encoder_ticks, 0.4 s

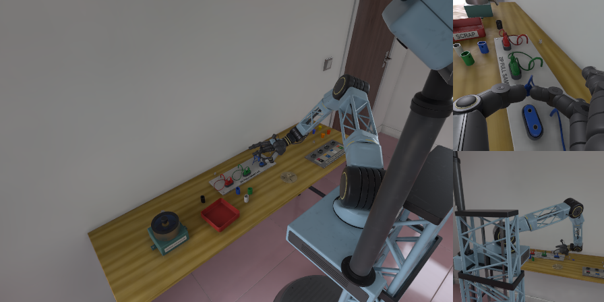R joints 52 70 24 87 43 61 -52, 726 -181 74, 30 86 -42, 94 -34 -1, 4, tips 0 -15 158, 30 93 177, 0 12 161, -30 94 176. Torso joints 587. Base. Camera -171 717 1051, 65 -48 -59, -62 -79 -5
2642,2845,2322,3038,2543,2741,1453,4,0,-15,158,30,93,177,0,12,161,-30,94,176,587,0,0,2048

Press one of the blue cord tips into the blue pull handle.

2650,2861,2317,3014,2533,2758,1450,0,0,-8,154,30,94,177,0,1,156,-30,94,177,587,0,0,2048
